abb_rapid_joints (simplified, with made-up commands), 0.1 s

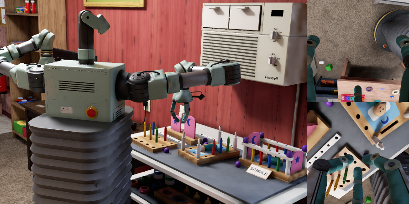R joints 111 67 -111 126 -116 102 49, 376 -328 171, 0 -1 -100, -92 39 0, 20, tips 0 -18 147, 15 9 146, -16 9 147. L joints 98 71 -71 118 -133 146 -99, 369 372 288, 0 0 -100, 0 -100 0, 142, tips 0 82 147, 71 -41 147, -71 -41 147. Torso joints 315. Base. Camera -1393 -652 669, 94 25 -23, 26 -97 2
T_ROB_R: MoveAbsJ [111.2,66.7,-110.9,126.2,-116.1,102.2,48.9], v10, fine, tool0;
T_ROB_R: g_MoveTo 19.9;
T_ROB_R: Set_thumb [0.0,-18.0,146.6];
T_ROB_R: Set_index [15.3,9.1,146.3];
T_ROB_R: Set_middle [-15.6,9.0,146.8];
T_ROB_L: MoveAbsJ [97.8,70.9,-70.8,117.5,-133.3,146.3,-98.7], v10, fine, tool0;
T_ROB_L: g_MoveTo 142.1;
T_ROB_L: Set_thumb [0.0,82.0,146.6];
T_ROB_L: Set_index [71.1,-41.1,146.5];
T_ROB_L: Set_middle [-71.1,-41.0,146.5];
Set_torso [314.6];
Set_base [0.0,0.0,0.0];

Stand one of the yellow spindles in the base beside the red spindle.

T_ROB_R: MoveAbsJ [106.7,54.9,-106.7,123.7,-114.2,99.0,62.8], v500, fine, tool0;
T_ROB_R: g_MoveTo 20.5;
T_ROB_R: Set_thumb [0.0,-18.3,146.7];
T_ROB_R: Set_index [14.9,9.0,146.0];
T_ROB_R: Set_middle [-15.9,8.8,146.0];
T_ROB_L: MoveAbsJ [97.9,70.9,-70.9,117.5,-133.3,146.4,-98.8], v10, fine, tool0;
